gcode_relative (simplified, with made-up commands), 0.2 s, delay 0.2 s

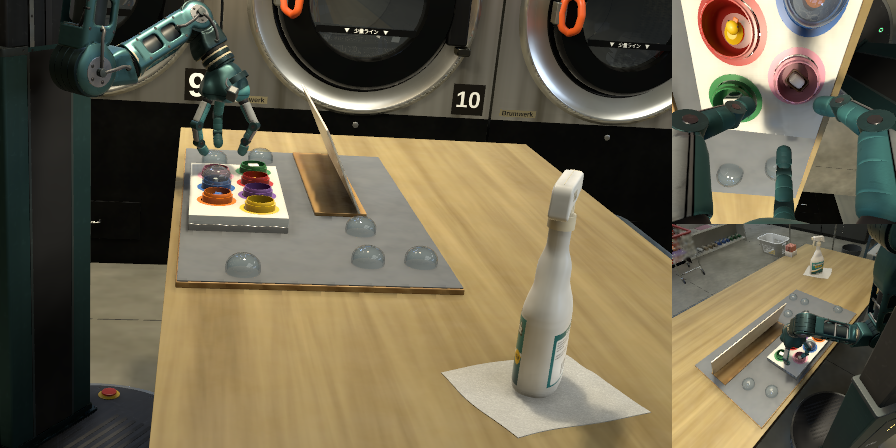R 185 198 91, 0 0 -100, -98 -21 0, 66, tips 0 -41 153, 36 21 153, -36 21 153. Base. Camera 1205 -1396 560, -41 86 -31, 89 45 8

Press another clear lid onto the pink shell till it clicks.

G91 G1 X-20.9 Y27.5 Z-5.5 A0.1 B0.3 C7.9 S66.2
